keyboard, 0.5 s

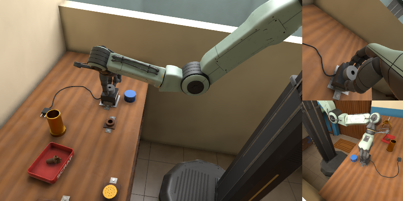R -125 621 745, 0 100 0, 23 0 97, 49, tips 18 22 149, 31 90 150, 8 89 150, -13 51 69. Camera 704, 8 67 74, 99 -11 0

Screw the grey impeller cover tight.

> f1 q41 z4 thumb 1 3 0 index 0 -2 0 middle -1 -2 0 ring 0 -2 9
